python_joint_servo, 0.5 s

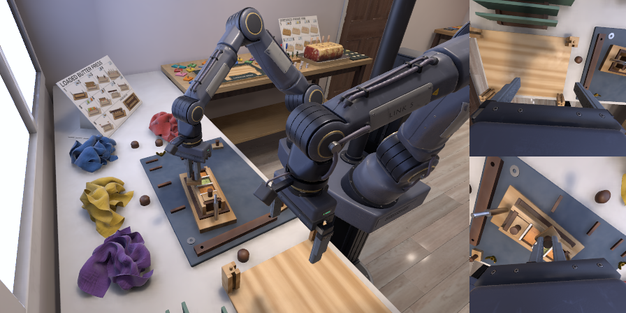R joints -4 41 4 89 -26 55 -15, 522 -163 925, 1 3 -100, 61 -79 -2, 16. L joints -7 20 -5 89 -19 73 9, 471 250 1064, 0 0 -100, 0 -100 0, 110. Torso joints 528. Base. Camera 743 493 1486, -40 -71 -58, -88 48 2
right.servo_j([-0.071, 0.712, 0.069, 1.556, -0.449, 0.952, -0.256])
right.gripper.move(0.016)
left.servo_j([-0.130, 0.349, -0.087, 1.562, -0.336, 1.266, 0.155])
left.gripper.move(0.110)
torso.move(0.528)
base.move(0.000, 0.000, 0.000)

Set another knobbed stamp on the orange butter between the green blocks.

right.servo_j([-0.077, 0.698, 0.132, 1.662, -0.489, 0.903, -0.407])
right.gripper.move(0.000)
